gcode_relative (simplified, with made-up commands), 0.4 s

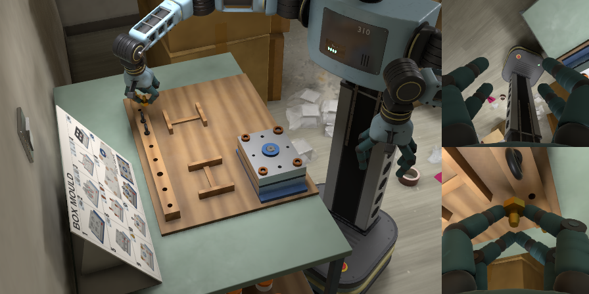R 485 -474 102, -25 -17 -95, 56 -83 0, 18, tips 18 -18 130, 19 16 130, -19 6 128, -19 -6 128. L 420 278 247, -1 0 -100, 39 -92 0, 61, tips 19 39 131, 19 -39 131, -19 -38 131, -19 38 131. Base. Camera 1219 568 1037, -52 -51 -68, -68 73 -4

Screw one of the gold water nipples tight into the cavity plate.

T1 G91 G1 X-7.1 Y92.0 Z8.2 A0.1 B0.0 C11.0 S3.6
T2 G91 G1 X0.0 Y0.0 Z0.0 A0.0 B0.0 C0.0 S61.3
